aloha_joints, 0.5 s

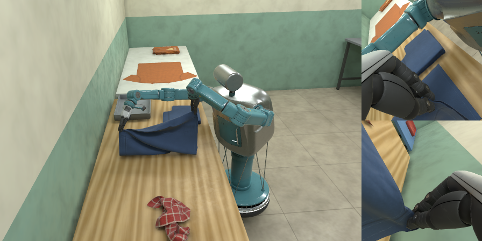R joints 117 24 -74 36 97 -50 -48, 842 -242 182, 49 -5 -87, 62 72 31, 0, tips 19 42 126, 22 54 127, 8 50 126. L joints 131 12 -72 69 135 -97 -51, 478 -2 264, 0 0 -100, 57 82 0, 0, tips 14 -39 125, 22 -49 125, 3 -48 124. Torso joints 109. Base. Camera 1515 1158 1018, -55 -69 -46, -77 63 -2
[2.285, 0.215, -1.249, 1.199, 2.359, -1.698, -0.891, 0.00, 0.014, -0.039, 0.125, 0.022, -0.049, 0.125, 0.003, -0.048, 0.124, 2.045, 0.426, -1.285, 0.627, 1.685, -0.876, -0.830, 0.00, 0.019, 0.042, 0.126, 0.022, 0.054, 0.127, 0.008, 0.050, 0.126, 0.109, 0.000, 0.000, 0.000]

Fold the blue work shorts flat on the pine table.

[2.285, 0.214, -1.248, 1.207, 2.359, -1.693, -0.884, 0.00, 0.019, -0.070, 0.109, 0.018, -0.029, 0.114, 0.005, -0.040, 0.119, 2.041, 0.433, -1.283, 0.637, 1.686, -0.871, -0.828, 0.00, 0.019, 0.078, 0.109, 0.019, 0.030, 0.115, 0.005, 0.038, 0.119, 0.109, 0.000, 0.000, 0.000]
